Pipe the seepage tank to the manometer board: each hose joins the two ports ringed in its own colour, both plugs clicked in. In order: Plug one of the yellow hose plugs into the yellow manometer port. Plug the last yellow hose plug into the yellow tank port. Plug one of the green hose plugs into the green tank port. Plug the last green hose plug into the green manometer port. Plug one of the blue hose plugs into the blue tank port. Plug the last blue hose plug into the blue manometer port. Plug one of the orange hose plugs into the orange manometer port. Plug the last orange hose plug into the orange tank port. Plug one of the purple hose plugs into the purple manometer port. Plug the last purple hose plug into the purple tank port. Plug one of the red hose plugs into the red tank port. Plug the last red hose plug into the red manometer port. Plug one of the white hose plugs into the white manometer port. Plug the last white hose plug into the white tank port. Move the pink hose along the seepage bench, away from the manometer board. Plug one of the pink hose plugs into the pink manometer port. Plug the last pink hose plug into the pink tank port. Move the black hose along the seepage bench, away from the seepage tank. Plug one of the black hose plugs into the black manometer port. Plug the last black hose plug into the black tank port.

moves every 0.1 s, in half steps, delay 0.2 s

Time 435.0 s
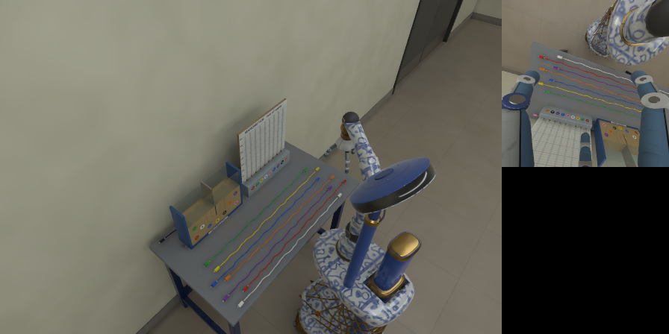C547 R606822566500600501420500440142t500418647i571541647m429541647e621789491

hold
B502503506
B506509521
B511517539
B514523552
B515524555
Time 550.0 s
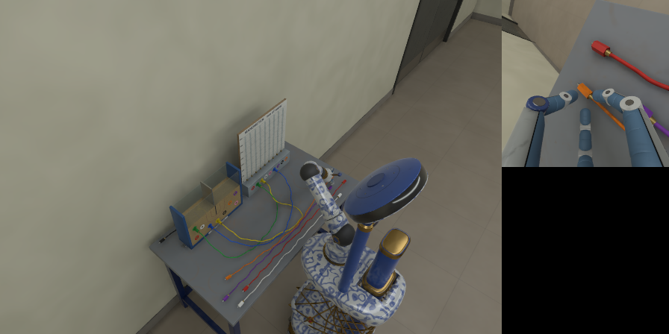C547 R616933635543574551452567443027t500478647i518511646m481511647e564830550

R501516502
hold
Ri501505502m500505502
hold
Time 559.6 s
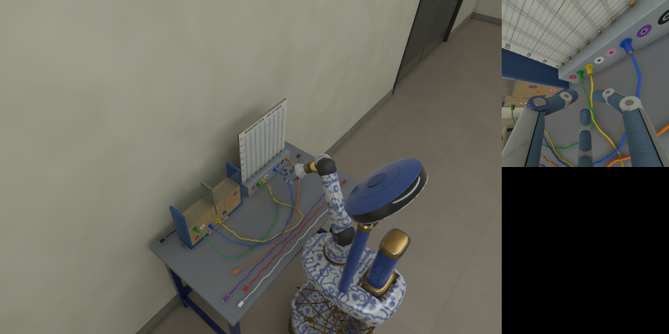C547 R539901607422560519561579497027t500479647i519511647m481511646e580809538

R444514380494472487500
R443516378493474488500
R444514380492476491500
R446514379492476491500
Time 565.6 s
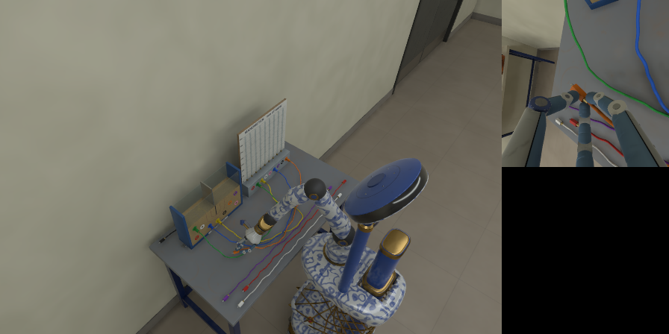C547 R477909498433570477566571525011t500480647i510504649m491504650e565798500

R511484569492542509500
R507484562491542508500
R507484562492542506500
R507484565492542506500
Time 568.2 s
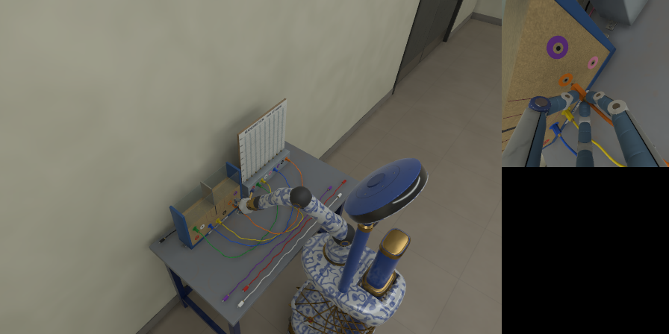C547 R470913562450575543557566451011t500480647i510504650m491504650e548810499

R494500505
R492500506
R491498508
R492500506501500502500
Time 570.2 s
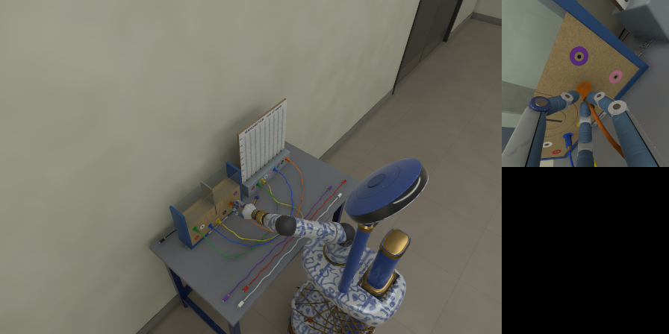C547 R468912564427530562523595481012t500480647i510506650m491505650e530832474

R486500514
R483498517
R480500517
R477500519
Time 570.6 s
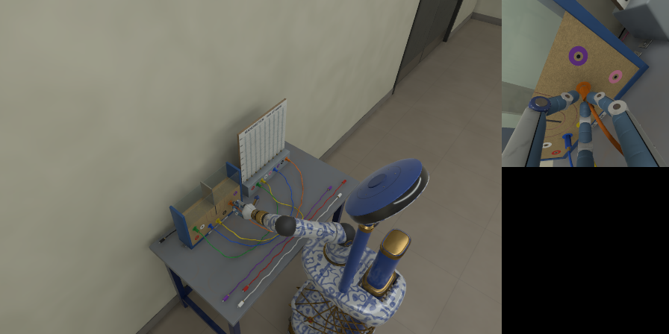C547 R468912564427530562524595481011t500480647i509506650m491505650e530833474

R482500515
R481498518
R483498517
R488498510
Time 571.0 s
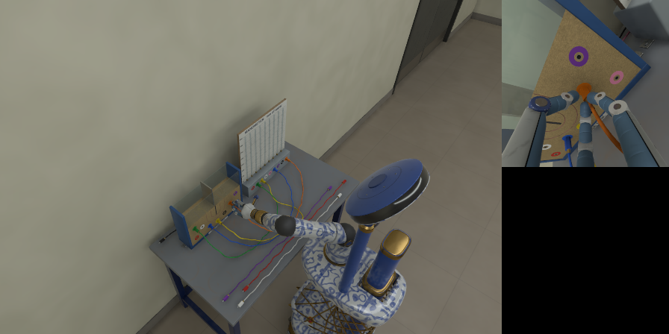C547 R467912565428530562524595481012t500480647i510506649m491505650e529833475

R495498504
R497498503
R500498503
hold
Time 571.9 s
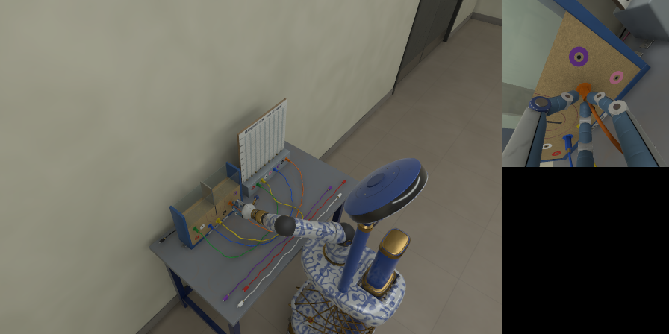C547 R468911563427529562523596482008t500483647i508505647m492505647e531831472

R576472510482522494500i504503501m496502501
R588492543472534492500m500500502
R596504558467538489500
R601506559464536485500
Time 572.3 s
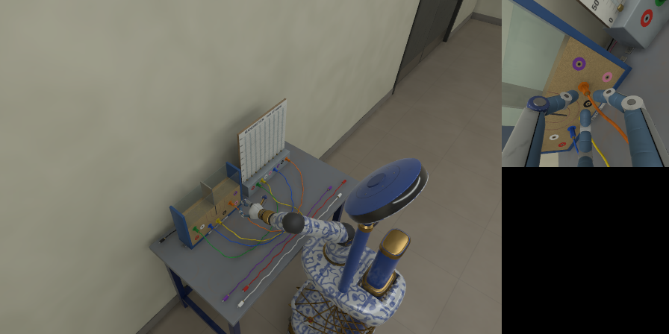C547 R481906561433535565523594474028t500479647i519511646m481511645e539821471

R601508556462532482500i499499500
R603510555461532481500
R605510553462532482500
R610510551463532484500
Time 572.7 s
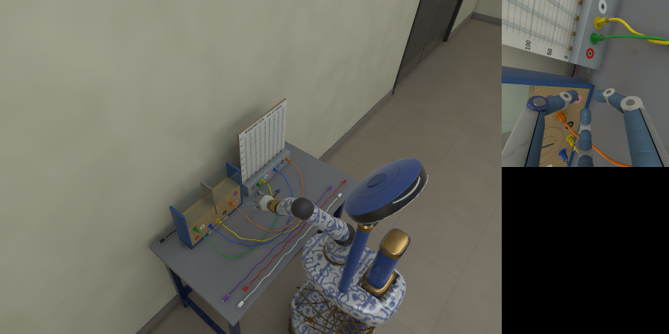C547 R503908573455558568521581445027t500479647i519511646m482511647e549808482

R618510548467532486500
R623510541471532487500
R624510537473530489500
R623512535474530491500
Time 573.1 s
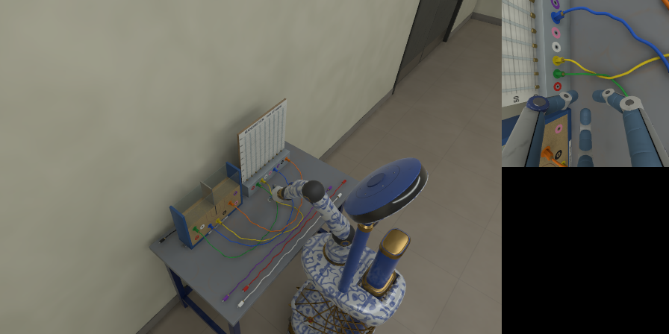C547 R527911583477578558514562422027t500479647i518510646m482511647e561800498

R623512535481534493500e532496544
R622512534488536492500e509504529
R622512534498542491500
R620514535508548491500
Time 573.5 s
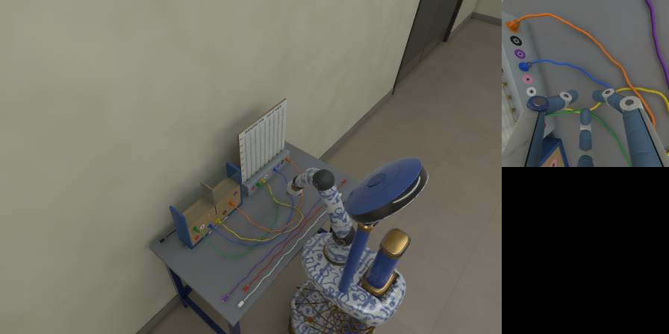C547 R554914590494588546498546411027t500479647i518510646m482511647e572797510

R616512533514550488500
R611514533514548488500
R601518533517546489500
R589524535518542487500
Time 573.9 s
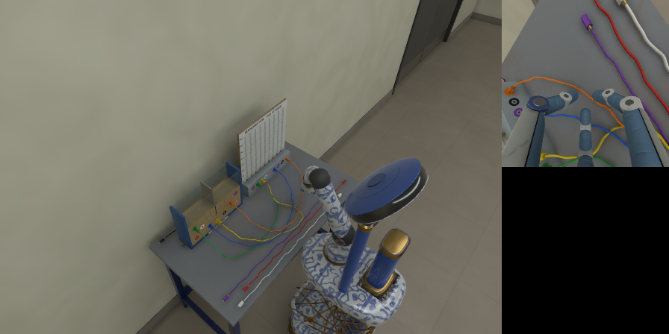C547 R580917597515587547471549418027t500479647i518510646m482511647e567801514

R567530533520534486500
R553536532518528487500
R537536529514520491500
R525528524509510492500
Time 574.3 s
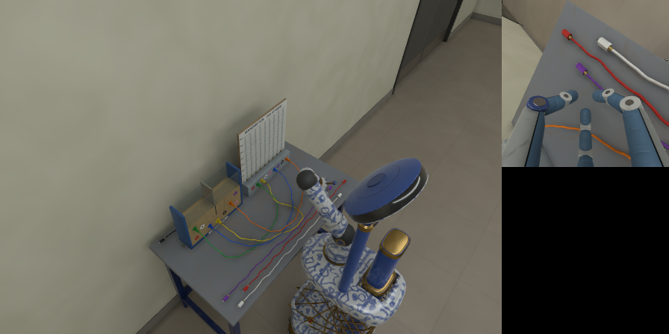C547 R600922604536580548453560435027t500479647i518510646m482511647e554813522

R513516513505504496500
R504506505
hold
hold
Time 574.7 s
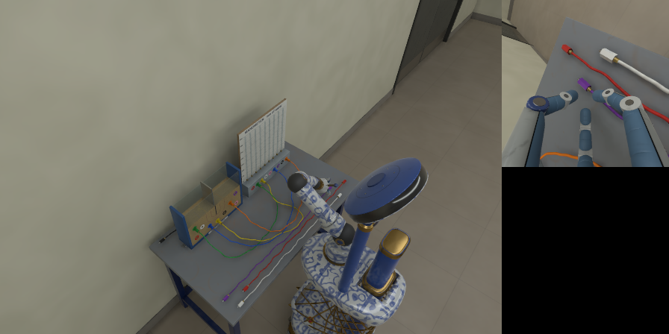C547 R606928608545575549450567444027t500479647i518510646m482511647e547824529

hold
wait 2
R512516514
R523534528
R524542529500498500500
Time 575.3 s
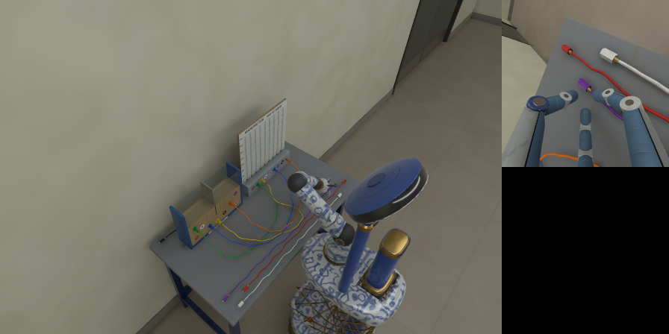C547 R606928609545575550450567444027t500479647i518510646m482511647e547824529

R517540520
R509534511
R505528503
R500516500
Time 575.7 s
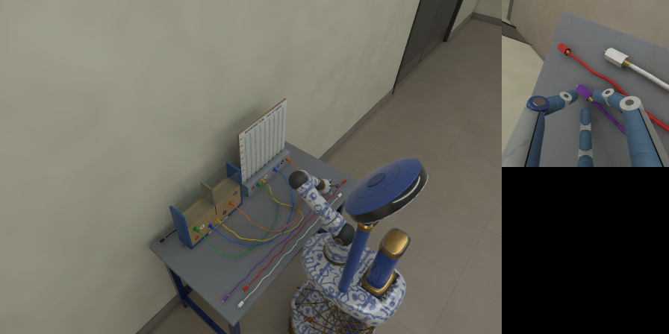C547 R610935614544574550451567444027t500479647i518510646m482511647e549830538

Ri501503501
Ri501505502m499505502
Ri501506502m498506502
Rt500502500i489498501m511498501
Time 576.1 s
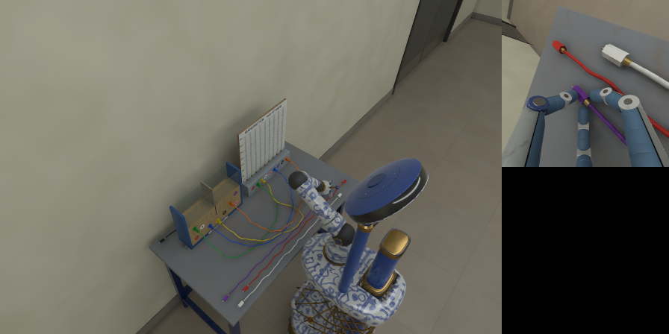C547 R611939614544574550451567444023t500479647i518506645m483506645e549832540

Ri483496497m517495497
Ri485497497m515497497
Ri493502500m507501500
Rt500502500m506503500
Rt500503499i495503499m505503499
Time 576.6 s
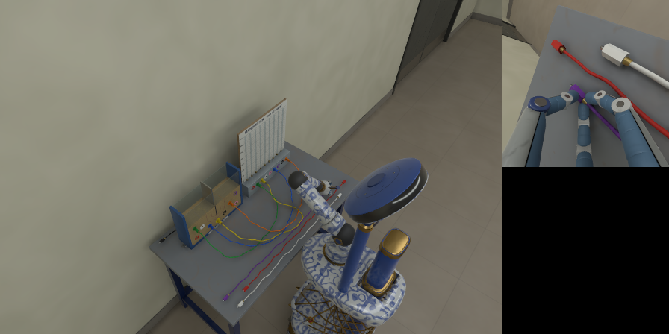C547 R611939614544574550451567444011t500480647i510502646m490502646e549832540

Rt500501499i495503499m505503499
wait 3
R498484504500498500500
R492466506500492500500
R478450511503480500500t500500501i493500498m506500498
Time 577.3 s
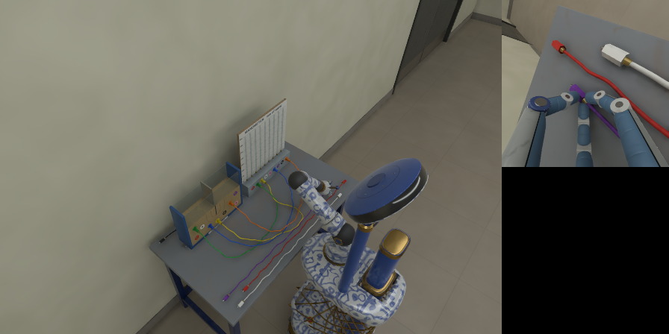C547 R610938614544574551451567444011t500481646i510504647m490504647e549831539

R462446514504468499500i490497497m510497497
R453456518504462499500i488496496m512496496e532450479
R450466521506460498500i487496496m513496496e537456488
R448476522509458498500i486497495m514497495e530470496
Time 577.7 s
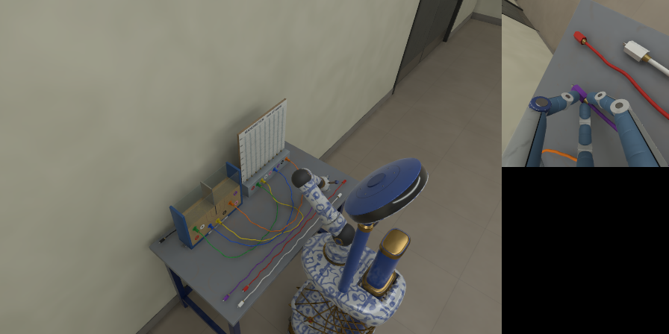C547 R604929617535573559462568438011t500481647i510505648m490505648e552824535

R445486522509458498500
R445490522509458498500
R445492522506458498500
R447492521506456498500
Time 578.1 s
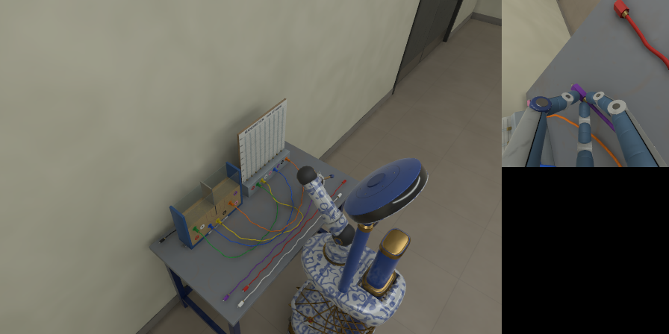C547 R593924622517569570483572433010t500481647i510504649m491504649e558817534

R450492521506456498500
R450492521504458499500
R450492521502458499500
R445490525499456498500
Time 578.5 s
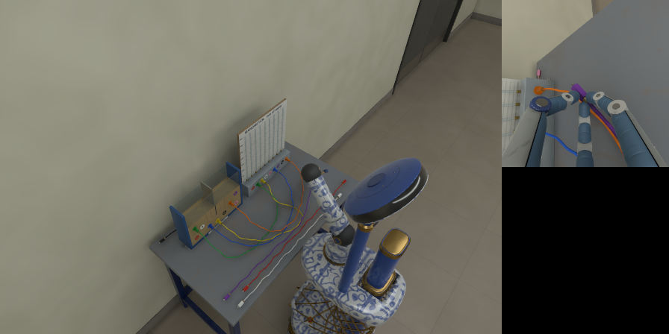C547 R579922627493565575509576435010t500481647i510504649m491504649e565815537

R444490526497456500500
R441492529494458499500
R439492533493458498500
R439496536490458498500
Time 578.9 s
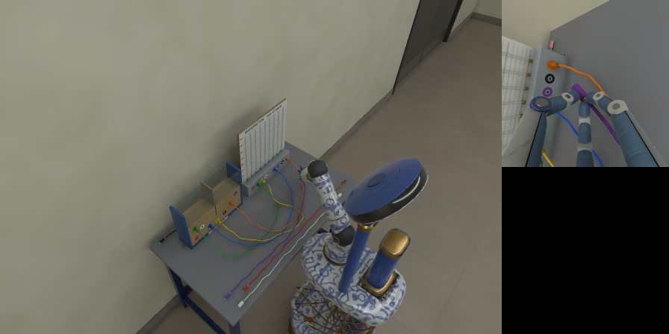C547 R566920633471567568530574440010t500481647i510504649m491504649e573814542

R444506539490458498500
R449518542492464499500
R452528543494468499500
R461526535496478498500
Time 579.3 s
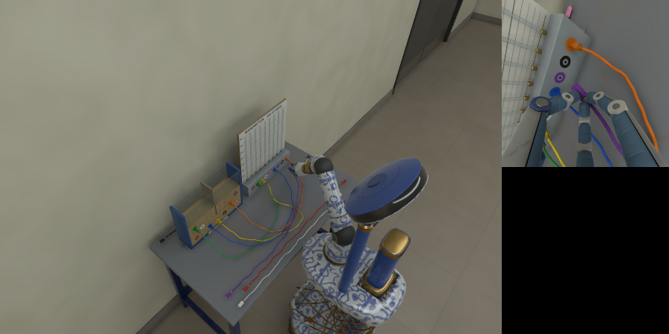C547 R553921641454572553548570447010t500481647i509504649m491504649e580820550

R472518526497486500500
R483508514
R494502508
hold
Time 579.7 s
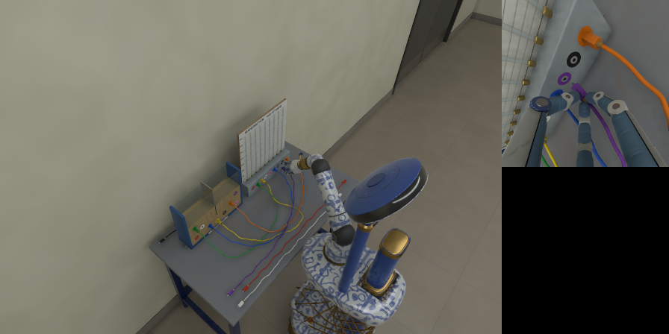C547 R547925646449573545555568451010t500481647i509504649m491504649e578827555

hold
hold
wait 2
R493494504500494500500
R486492509501488502500
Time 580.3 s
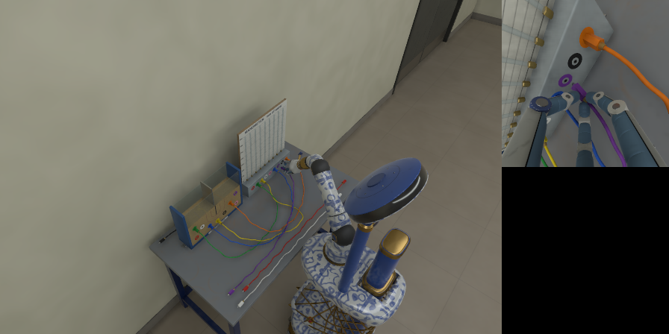C547 R546925647449573545555568452010t500481647i509504649m491504649e578828556

R488494507
R492498506500496500500
R492498506
R492500506
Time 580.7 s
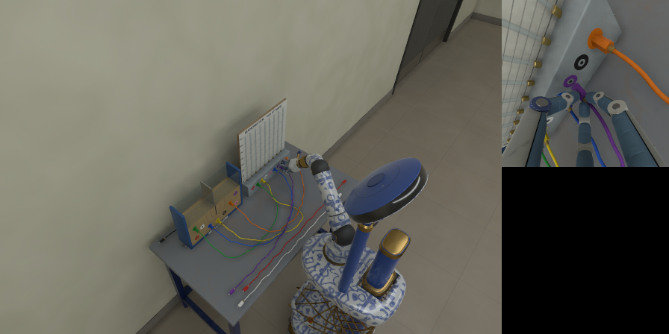C547 R545924648446573543557569455010t500481647i509504649m491504649e578830557

R492500506
R492498506503500503500
R494500505509500511500
R497502503517500520500
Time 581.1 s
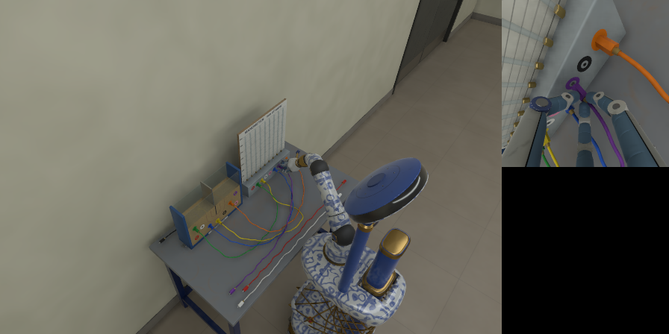C547 R543924649446573542557568455010t500481647i509504649m491504650e577831557

R497502500522500526500
R497502500523500528500
R497502500525500526500
R497502503525500526500
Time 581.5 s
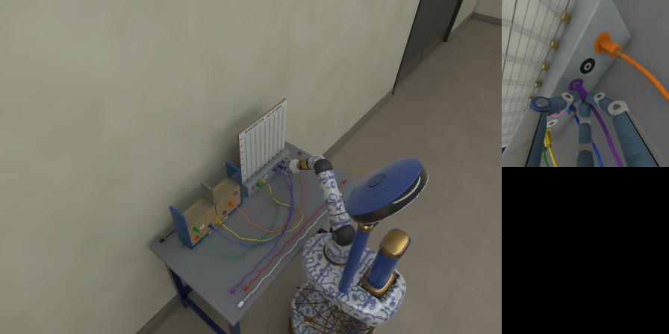C547 R543924649438561549549579462011t500481647i509506650m490505650e583831559

R497504503523500528500
R495504504523500528500
R495502504517500520500e520530517
hold
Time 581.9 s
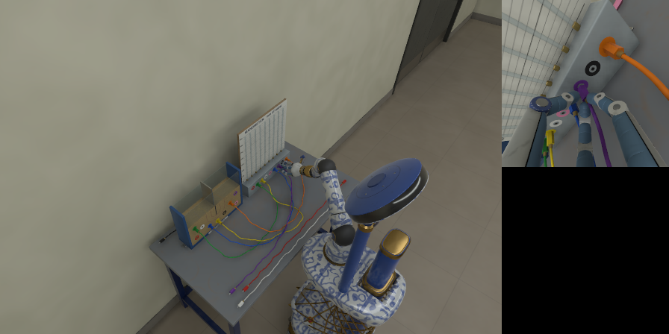C547 R543924649428537558531593478011t500481647i509506650m490505650e589838564

R493498504504500505500
R493500504
hold
hold
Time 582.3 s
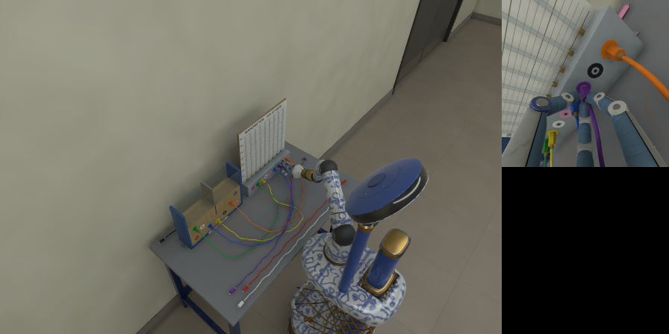C547 R543924649426530560525595483011t500481647i509506649m490504650e590839565

R491502505
R490504506
R486502509
R483500511
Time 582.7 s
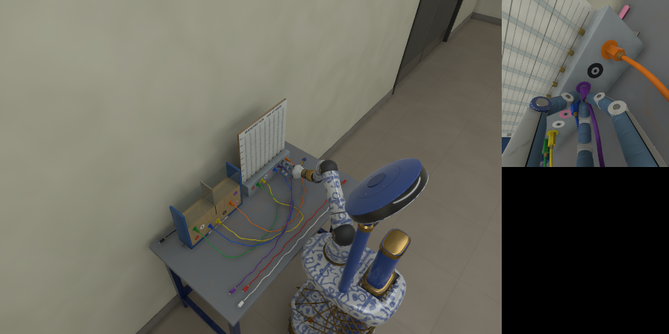C547 R543925649426530560525596483011t500481647i509506649m490504650e591840565

R480500514
R477500516
R477500516
R479498515
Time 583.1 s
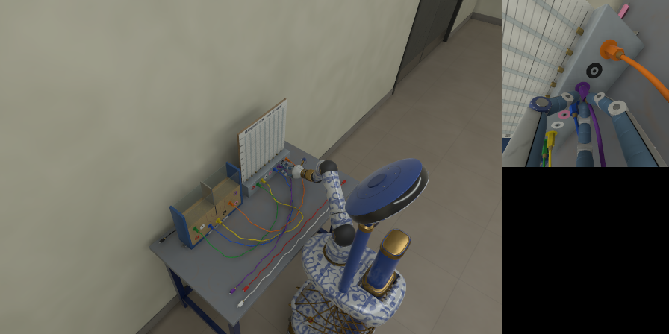C547 R543925650426530560525595483011t500481647i508506649m490504650e590841565

hold
hold
R484500508
R491500502
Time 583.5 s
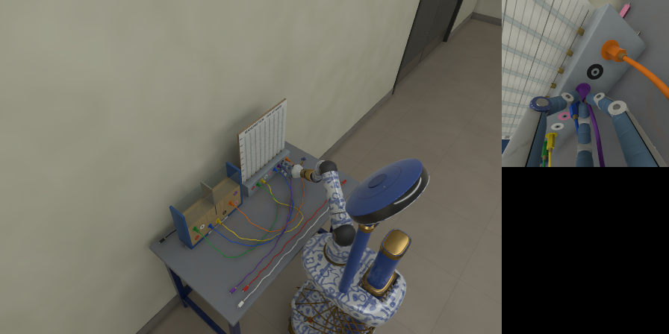C547 R542925650426530560525595483011t500481647i508505649m489504649e590841566

R493500501
R496500501
hold
hold
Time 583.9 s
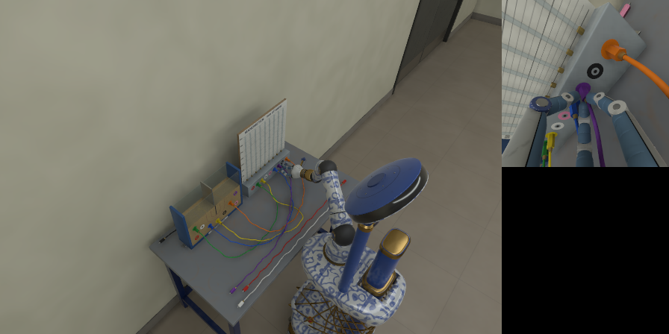C547 R542925650426529560524596483010t500481647i509505649m490504650e590840565

R510492487t500502500i506504497m495505497
R527482473t500497500i512507496m490509495
R536460459499496498500i513508495m487510495
R533438452496492495500i508505500m492505500
R506416445491480492500i502501502m498501502
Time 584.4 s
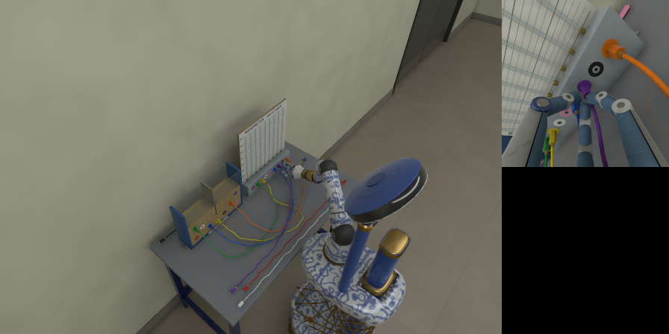C547 R545923647426529560524596484015t500482647i512507646m488507646e591838564

R479402437484468487500i499499502m501499502
R458404425480460483500i498499501
R449420415479458481500
R442458402480458483500
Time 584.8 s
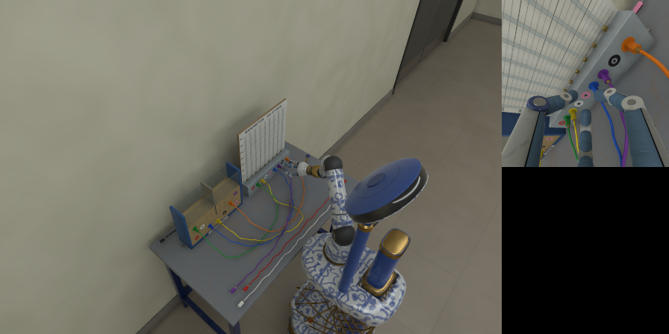C547 R546907635421537549532593482029t500478647i520512647m481512646e593821554

R436494392482458484500
R434512386482460484500
R432514385483460483500
R434516383483460483500
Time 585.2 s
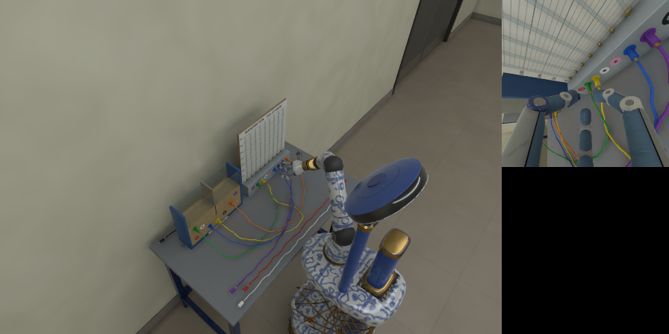C547 R535898614416552519549585481027t500478647i519511647m482511646e589811543

R435518385483462483500
R435518382486464486500
R440516381491466489500
R444516380495468491500
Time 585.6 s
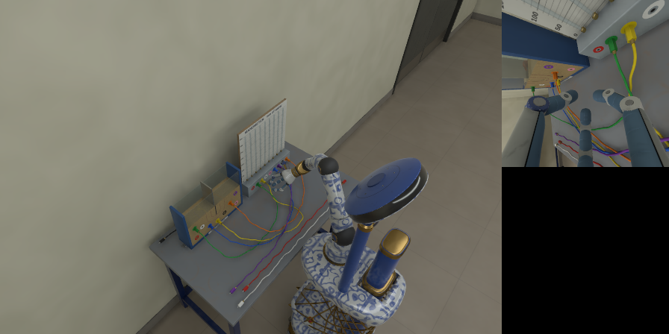C547 R521902589422562489563576487027t500478647i519511647m482511646e582808538

R444516377498470494500
R446518376499472496500
R448516379501474494500
R449516376501474494500
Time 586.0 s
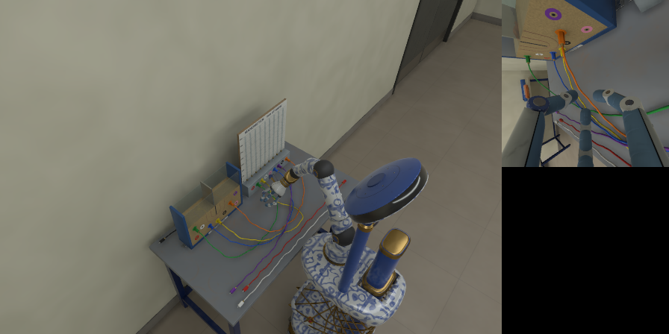C547 R508906563431566470570572499027t500478647i519511647m482511646e576806532

R449516376500474497500
R451516376502474499500
R457516374504474499500
R463516375507476502500
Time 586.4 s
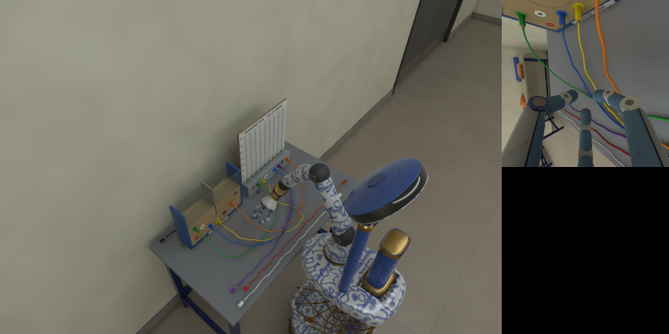C547 R496910533442568456570569515027t500478647i519511647m482511646e568805523

R466514372508476504500
R468514371509478505500
R469514372511478504500
R469516372511478504500
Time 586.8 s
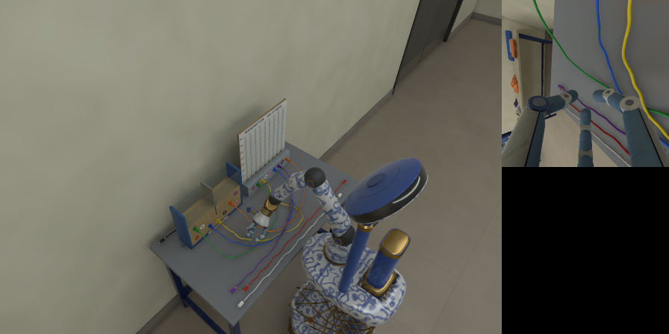C547 R489913509449570451566569529027t500478647i519511647m482511646e564804518

R468516378509478505500
R471520391509482505500
R476524403508486506500
R480530420508492506500
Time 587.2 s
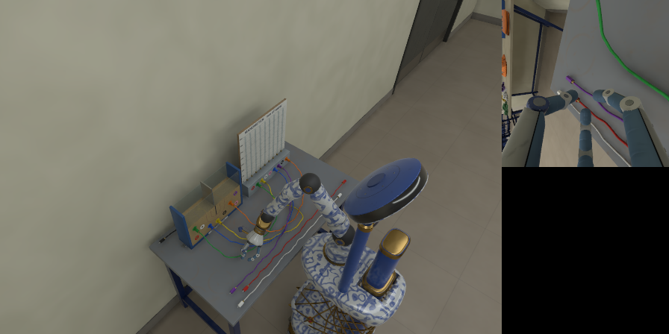C547 R482917482455573448558568545027t500478647i519511647m482511646e557806510

R482532437508496506500
R486532455507498505500
R487528469
R492516484501500502500
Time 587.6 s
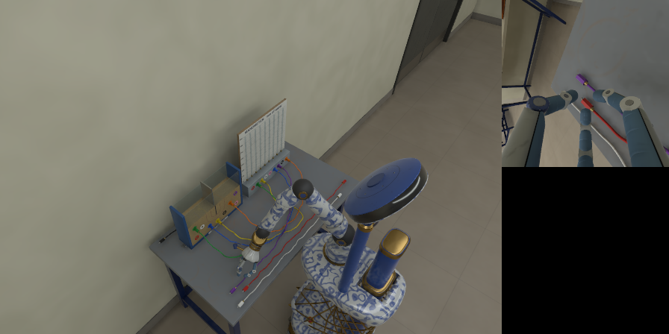C547 R477923464456574450552567553027t500478647i519511647m482511646e549810506

R496506493
hold
hold
hold
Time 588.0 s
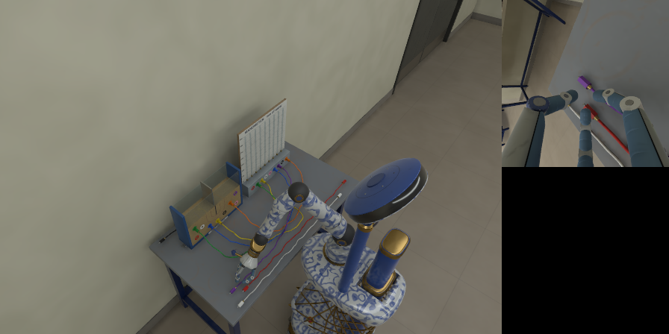C547 R475928459455575451551567555027t500478647i519511647m482511646e545813505

hold
hold
R485516489
R472532476
R468542474
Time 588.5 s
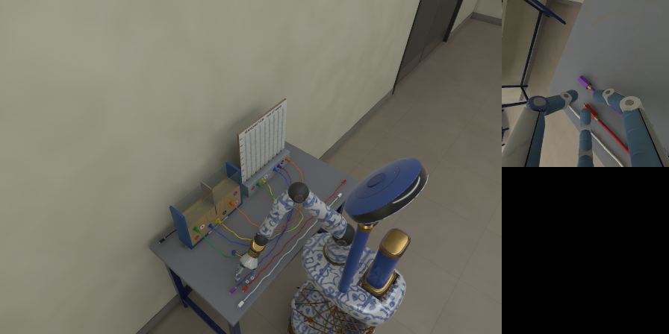C547 R475928459455574451551567555027t500478647i519511647m482511646e545813505

R477540482
R488534489
R496528495
R497516500
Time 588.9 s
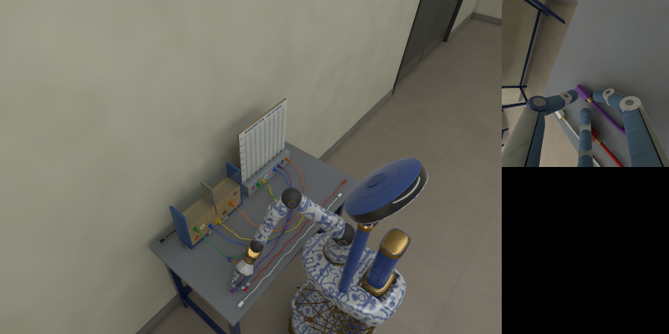C547 R469936454455575451551567555027t500478647i519511647m482510646e538821503

hold
Ri502505502m498504502
Ri503507502m498505502
Rt500503500i490498501m511497501
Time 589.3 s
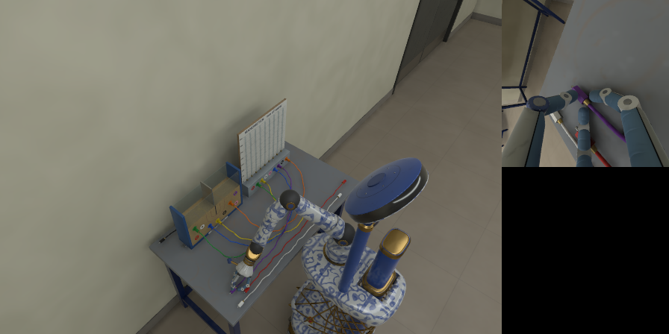C547 R469938454455574451550567554023t500478647i517506645m483507645e536823502

Ri483495497m516495498
Ri485496497m514496498
Ri493501499m506502500
Rt500502499i493502499m505504500
